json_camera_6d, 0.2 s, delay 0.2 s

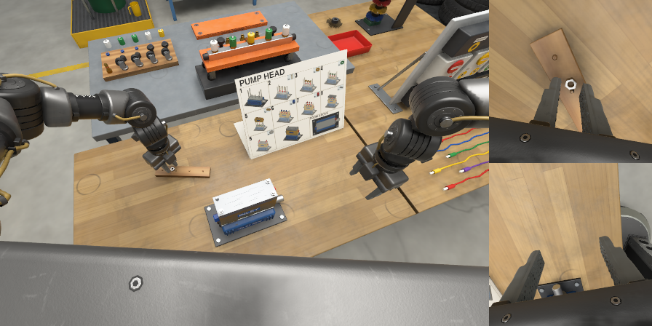R 327 57 633, -1 49 87, 35 82 -46, 68. L -265 12 821, 0 49 87, 63 -68 39, 24. Base. Head 3 60. Camera 762, 0 -50 -87
{"right": {"position": [0.327, 0.057, 0.633], "rotation": [0.938, -0.297, 0.176, 0.346, 0.818, -0.461], "gripper": 0.068}, "left": {"position": [-0.265, 0.012, 0.821], "rotation": [-0.780, -0.545, 0.307, 0.626, -0.677, 0.387], "gripper": 0.024}, "base": [0.000, 0.000, 0.000], "head": [0.050, 1.051]}

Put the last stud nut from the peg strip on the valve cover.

{"right": {"position": [0.327, 0.057, 0.633], "rotation": [0.938, -0.297, 0.176, 0.346, 0.818, -0.461], "gripper": 0.068}, "left": {"position": [-0.265, 0.019, 0.834], "rotation": [-0.774, -0.553, 0.309, 0.634, -0.673, 0.382], "gripper": 0.024}, "base": [0.000, 0.000, 0.000], "head": [0.049, 1.051]}
